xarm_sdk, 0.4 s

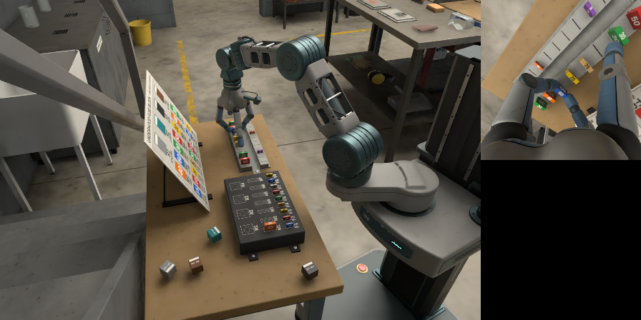R 319 -531 57, 0 0 -100, 96 -28 0, 23, tips 0 -20 156, 106 0 152, 0 21 156, -106 0 152. Base. Camera 760 437 745, -33 -71 -62, -89 46 -5
arm.set_servo_cartesian([319.1, -531.3, 57.3, -179.9, 0.0, 74.0])
arm.set_gripper_position(120)
arm.move_thumb(0.0, -20.2, 155.8)
arm.move_index(105.7, 0.0, 152.4)
arm.move_middle(0.0, 21.4, 156.3)
arm.move_ring(-106.4, 0.0, 151.9)
base.move(0.0, 0.0, 0.0)

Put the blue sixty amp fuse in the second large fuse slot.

arm.set_servo_cartesian([334.1, -477.2, 96.6, -179.9, -0.1, 74.0])
arm.set_gripper_position(41)
arm.move_thumb(0.0, 0.5, 144.9)
arm.move_index(109.9, 0.0, 150.3)
arm.move_middle(0.0, -11.1, 135.8)
arm.move_ring(-108.2, 0.0, 150.1)
